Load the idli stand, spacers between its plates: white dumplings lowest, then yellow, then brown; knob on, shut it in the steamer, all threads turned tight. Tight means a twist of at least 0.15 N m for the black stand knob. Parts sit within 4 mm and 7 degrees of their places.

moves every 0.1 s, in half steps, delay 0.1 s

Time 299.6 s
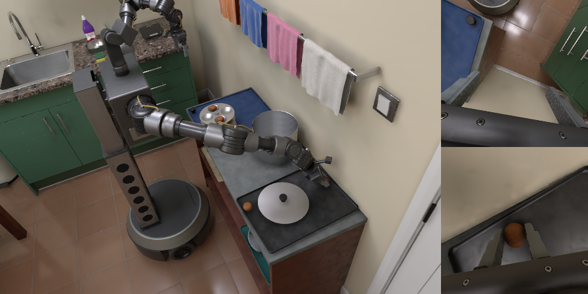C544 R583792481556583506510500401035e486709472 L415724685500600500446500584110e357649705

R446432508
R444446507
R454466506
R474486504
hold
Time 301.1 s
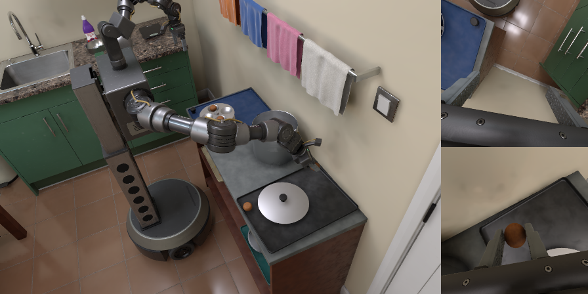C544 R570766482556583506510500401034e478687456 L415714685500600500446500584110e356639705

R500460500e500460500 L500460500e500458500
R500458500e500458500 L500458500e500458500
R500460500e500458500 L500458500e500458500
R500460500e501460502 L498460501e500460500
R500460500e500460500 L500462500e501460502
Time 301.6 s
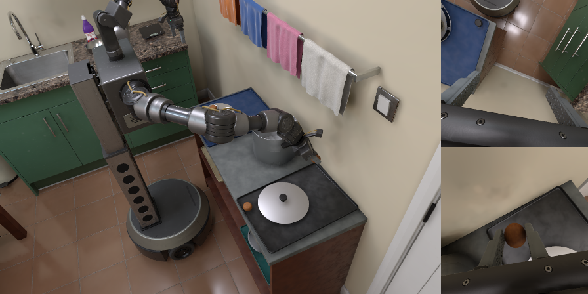C544 R570755482556583506510500401034e478675456 L415702685500600500446500584110e356628705

R500468500e501462502 L500468500e501462504
R500482500e501476502 L500482500e501476504
hold
hold
hold
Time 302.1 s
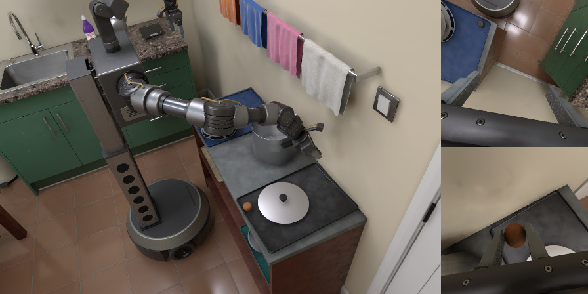C544 R570749482556583506510500401034e478668456 L415696685500600500446500584110e357621705

hold
R494498502
R470496511500498500500
R443492526500496500500
R414488541500496500500
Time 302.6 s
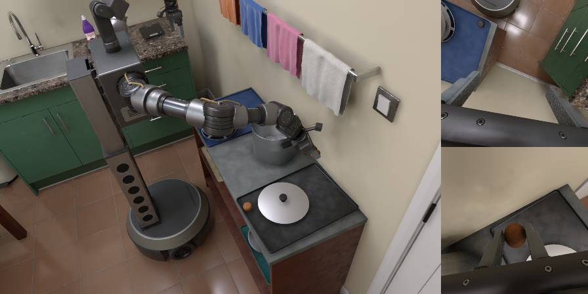C544 R568748483556583506511500401034e477668454 L415696685500600500446500584110e357621705

R395486553500494500500
R385486560500494500500
R386488566500494500500e480490477
R391490573501494502500e494484495
R394492576501492502500
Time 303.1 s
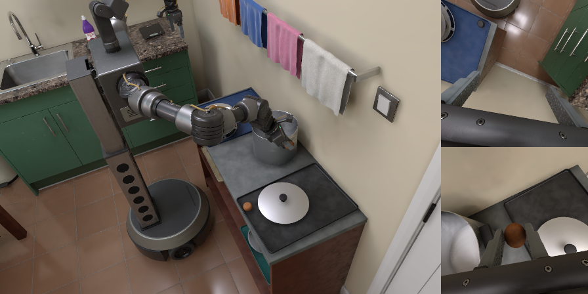C544 R542745497556582508515500401034e469666444 L415696685500600500446500584110e357620705

R397496582501492502500
R401496587501494502500
R404500590499494502500e553474578
R408502597498492501500e564464608
R414504602498492501500
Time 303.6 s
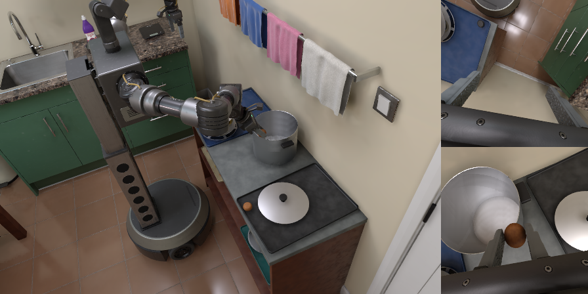C544 R515744518555583512521500402034e476662453 L415696685500600500446500584110e357621705

R419506604499494502500
R424510609501494502500e552464697
R429514611500494500500e530456723
R434518614500494500500e504464727
R441522614500494500500e479476711
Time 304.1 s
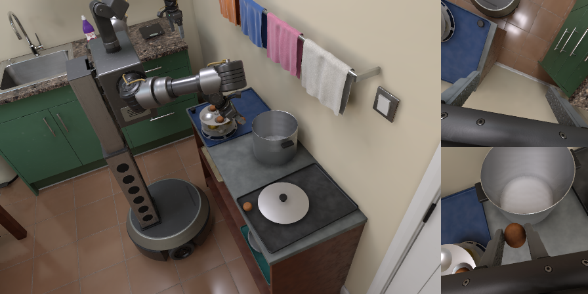C544 R494746546554583516528500404034e490652500 L415696685500600500446500584110e357620705

R446526617500494500500e468494681
R450528618501494502500e458514651
R456528618501494502500
R462528614500494500500
R468522602500494500500
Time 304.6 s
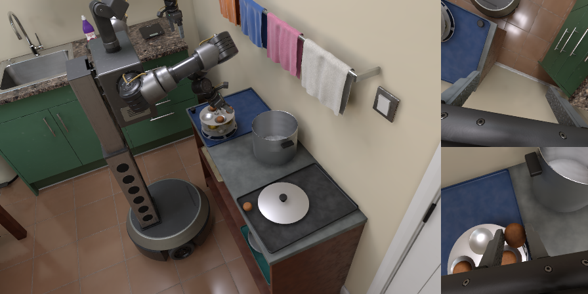C544 R481753577553583518533500405034e482652545 L415696685500600500446500584110e357621705

R476522585
R487522554
R494524527
R499516509502498499500
hold
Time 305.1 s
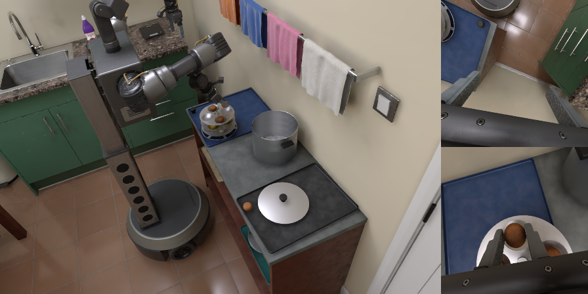C544 R476759596553583519535500406034e476659559 L415696685500600500446500584110e357621705

hold
hold
R502516499
R504534499
R504538499
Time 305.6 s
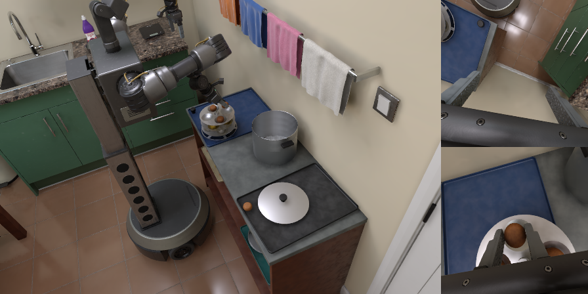C544 R475761596553583520536500407034e476661559 L415696685500600500446500584110e357621705

R502530499e499522504
R500518500e497510505
R498506499
hold
hold
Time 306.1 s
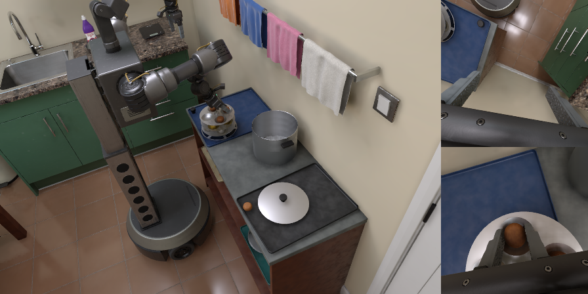C544 R476768596553583520536500407034e476667560 L415696685500600500446500584110e357621705

hold
hold
R500498500500500500512
hold
R500500500
hold
